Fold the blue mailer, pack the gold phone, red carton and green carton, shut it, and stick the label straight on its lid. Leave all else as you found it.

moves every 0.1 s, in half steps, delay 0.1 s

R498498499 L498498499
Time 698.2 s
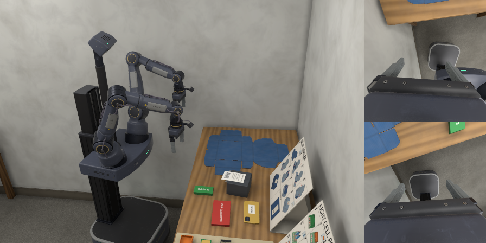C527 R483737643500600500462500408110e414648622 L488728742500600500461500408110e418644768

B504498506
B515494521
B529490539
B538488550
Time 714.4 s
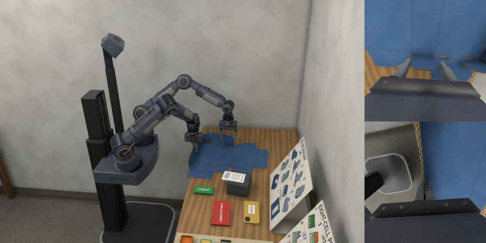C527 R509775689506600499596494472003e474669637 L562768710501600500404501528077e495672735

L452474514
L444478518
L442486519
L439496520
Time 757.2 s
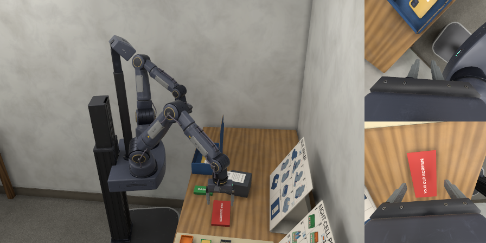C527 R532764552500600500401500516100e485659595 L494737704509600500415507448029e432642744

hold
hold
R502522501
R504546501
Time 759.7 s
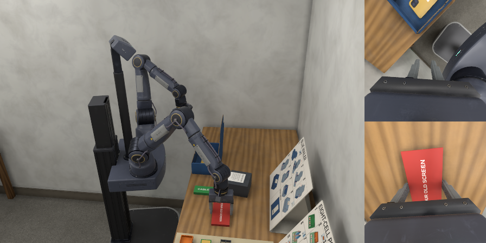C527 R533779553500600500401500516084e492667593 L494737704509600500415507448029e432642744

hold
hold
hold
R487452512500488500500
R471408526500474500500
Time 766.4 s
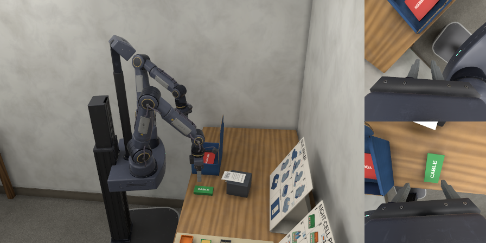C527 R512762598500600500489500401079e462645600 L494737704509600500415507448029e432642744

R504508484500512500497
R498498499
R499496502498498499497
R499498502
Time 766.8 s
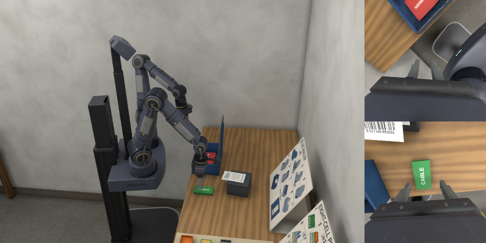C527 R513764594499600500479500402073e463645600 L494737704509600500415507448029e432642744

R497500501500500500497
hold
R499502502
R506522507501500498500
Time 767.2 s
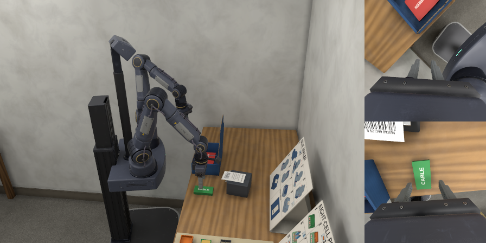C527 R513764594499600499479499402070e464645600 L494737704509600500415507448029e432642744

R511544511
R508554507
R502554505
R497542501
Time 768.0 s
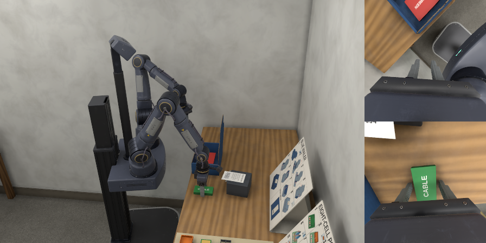C527 R515779595500600500479500402070e477652602 L494737704509600500415507448029e432642744

R497498501500500500497
hold
R500500500
R500500500501500498497
hold
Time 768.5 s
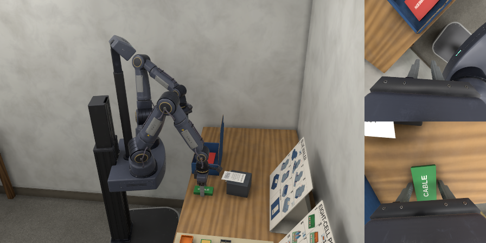C527 R515779595500600500479500402065e477652602 L494737704509600500415507448029e432642744

R498498499500500500497
hold
R497498501500498500497
hold
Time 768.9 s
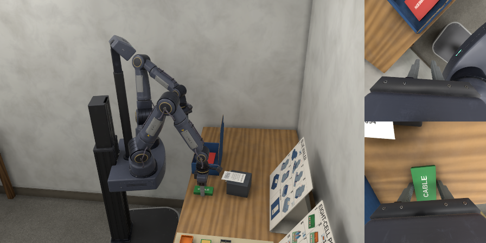C527 R515779595500600500479500402059e477652601 L494737704509600500415507448029e432642744

R498498499500500500497
hold
R498500499500500500497
hold
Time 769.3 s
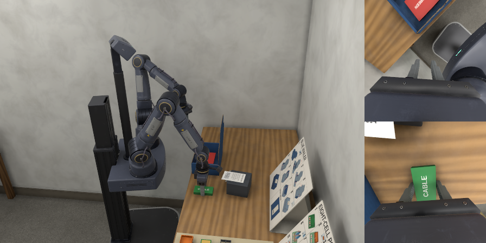C527 R515779595500600500480500402055e477652601 L494737704509600500415507448029e432642744

R497500501500500500497
hold
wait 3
R496450511500492500500
R490402526500480500500
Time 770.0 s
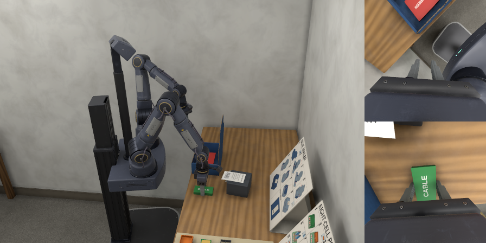C527 R515775596500600500482500402054e473650602 L494737704509600500415507448029e432642744

R478392547500460500500
R470404568500442500500
R474416582500434500500
R480428593500430500500
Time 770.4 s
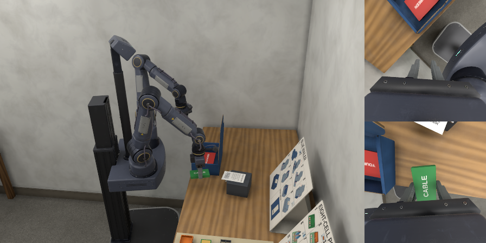C527 R510754609501600500520500402054e453642599 L494737704509600500415507448029e432642743

R492454606500430500500
R505480617500430500500
R515496621501432503500
R521502621501434503500
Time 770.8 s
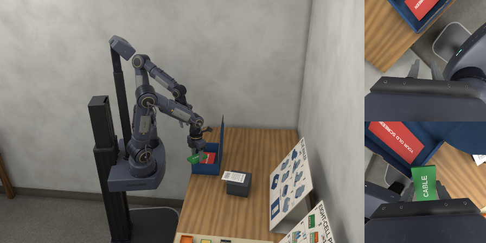C527 R510748634500600500567500426054e456642604 L494737704509600500415507448029e432642743

R535514611500434500500
R548526601501434498500
R556532589503438499500
R554532573503446499500
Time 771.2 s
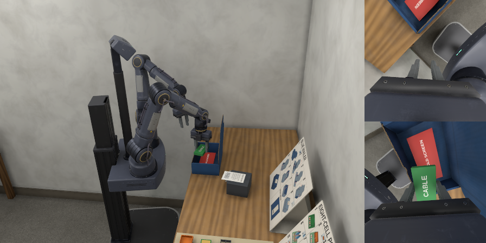C527 R520753657499600500594500466054e471647618 L494737704509600500415507448029e432642744

R534520540503468499500
R511506511
hold
hold
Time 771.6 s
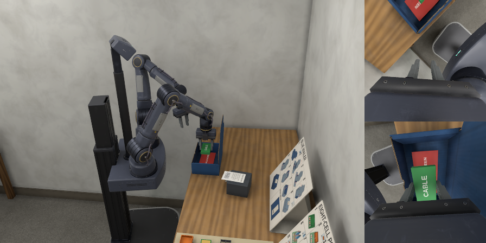C527 R524756662500600501598501480054e477650621 L494737704509600500415507448029e432642744

hold
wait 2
R501498498
hold
hold
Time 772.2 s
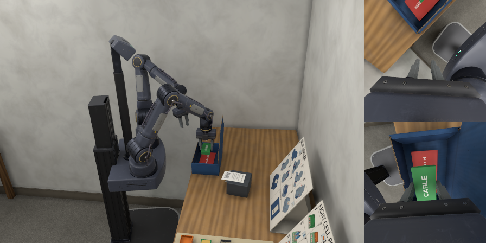C527 R525756662500600501598500480054e477650621 L494737704509600500415507448029e432642744

hold
R496528499500502500500e511508517
R496556499
R496568500500502500500
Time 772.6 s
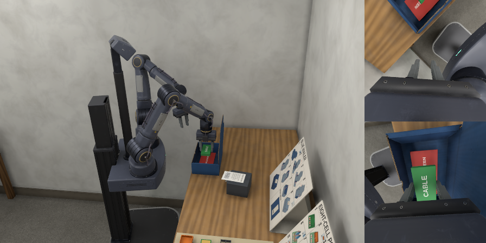C527 R524762662500600501598501479054e479652624 L494737704509600500415507448029e432642744

R498564499
R498546499
R498528499500500500513
R496512499
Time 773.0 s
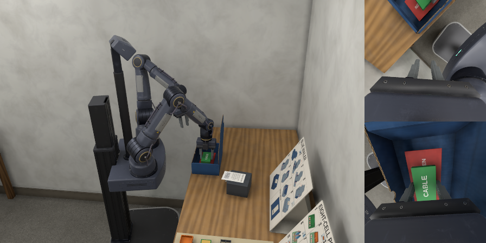C527 R524773662499600501598501478054e485656627 L494737704509600500415507448029e432642744

hold
hold
hold
hold
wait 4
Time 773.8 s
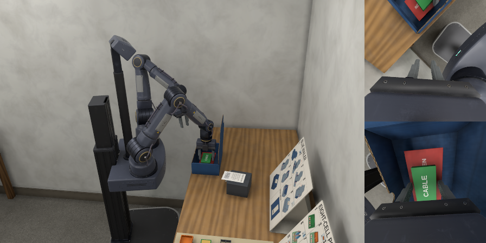C527 R524773662499600501598501478067e485656628 L494737704509600500415507448029e432642744

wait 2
R498444499 L538480525497512497520
R496394494501506498500 L577462552496524492500
R482396474504530491500 L589454563495530490500
R470424448506554483500 L591454564495530490500
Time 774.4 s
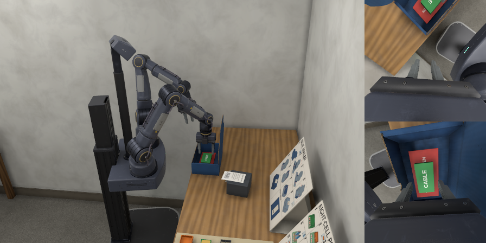C527 R523757660503600502595498469067e474648621 L507731713512599496408510461041e433642743

R463450433510566480500 L591452564497530490500
R463470428510570478500 L590454562497530490500
R463478428510574478500 L593454565495530490500
R466480436509568482500 L589456563495528490500
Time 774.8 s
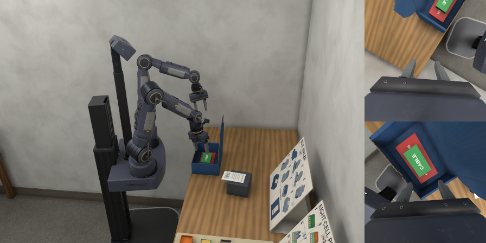C527 R515749645520598503566489425067e454641609 L527721727517598489403515482049e442640733

R477488459504542489500 L589454563495530490500e578510467
R490496486 L583458557497528490500
L552474537498518493500
R500498500500500500500 L515490512
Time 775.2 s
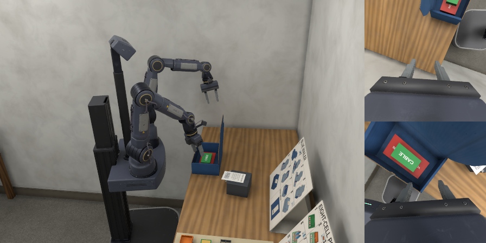C527 R513747639526597501550488414067e448640605 L544713739520597483402520499049e458643729

hold
hold
R498500499
hold
B496499498
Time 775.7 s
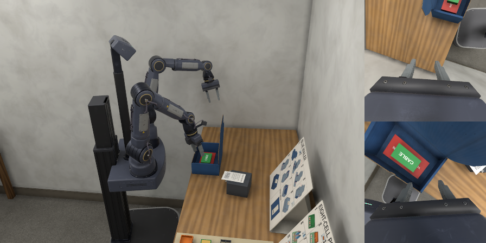C527 R513747639526597501550488414067e448640605 L544713739520596483402521500049e457643729

B486497490
B472494480
B459491471
B449488465
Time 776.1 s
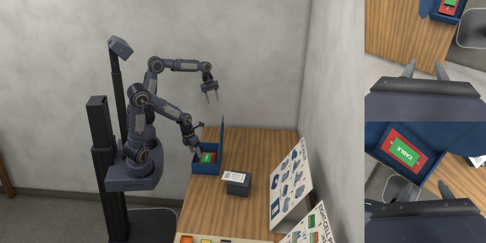C527 R504747634526597500547488412067e433640600 L539713732519596482402520504049e449643725

B443487460
B444488460
B449489464
B457491470
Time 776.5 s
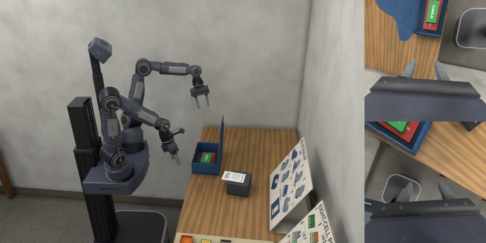C527 R474747618526597497536488407067e401640594 L521712712518596480403521515049e432643715

B469493478
B482496487
hold
hold
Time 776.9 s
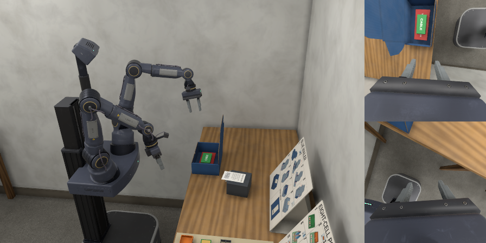C527 R459747613526597496531488406067e389640593 L511712703516596479404521521049e425643712

hold
hold
hold
hold
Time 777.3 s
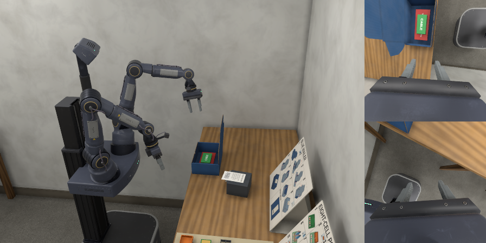C527 R460747613525597496531488406067e390640593 L512713704516596479404521520049e425643712

hold
R545488489498484499483 L504450501
R592476477497468501500 L513406499
R613472472497460501500 L545410493
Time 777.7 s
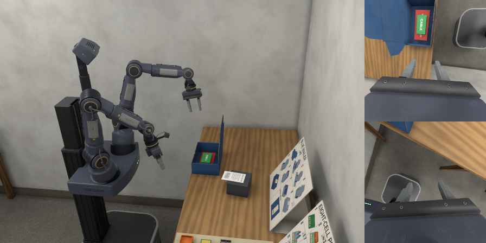C527 R467745611526597497538487409067e395641594 L513705704516596479404521520049e426643712

R610472475496460500500 L578446486
R612470480496460499500 L601478482
R611470488496460499500 L608508481
R610470498496460499500 L590548482
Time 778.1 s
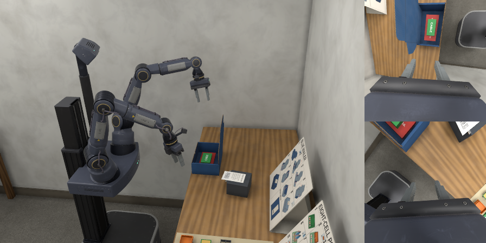C527 R492740606525597502563486424050e411646593 L531696701516596479404520521049e447654705

R613468506495460496500 L571580486e571560482
R610468509495462496500 L555596489e551548483
R607468510497462497500 L547600490e543544488
R603472511497464497500 L537588492e537540492
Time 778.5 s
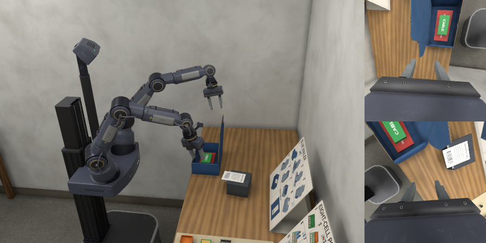C527 R517733608524597507583483447050e430657595 L546714698516596479404520521049e460665702

R596474512498466495500 L531574492e533540493
R575476534498464495500 L521552495
R541484560498464495500 L507522498
R516488559498474495500 L497500501
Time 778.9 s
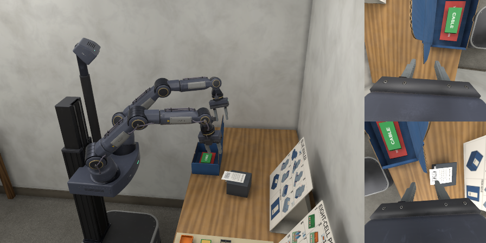C527 R535729614523597512594481472050e443669599 L553728696516596479404520521049e465671701

R502494529
R499498504
R499498497500500500500
hold
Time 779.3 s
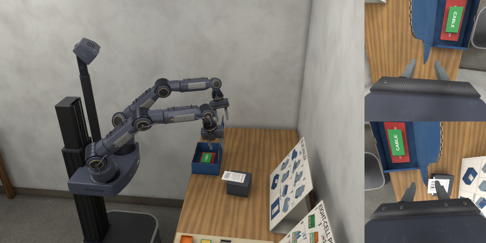C527 R536728620524596513596479479050e444670601 L552728697516596479404521521049e464670701

L498498499
hold
R498498499500500500480 L498498499500500500480
R496512500 L496512500
R494536500501500498460 L492534499501498498460
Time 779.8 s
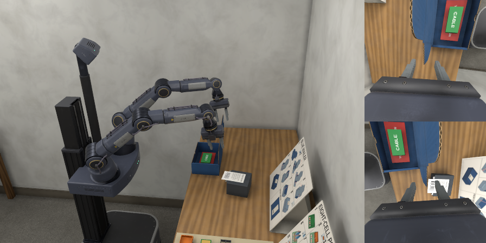C527 R536728620523596513596479480050e444670601 L553728697516596479404520520049e465671701

R492546499501500498460 L487546500501498498460
R489542500500500500460 L487542500500500500460
R484528503500500500473 L485528501500500500464
R480512503 L482512504
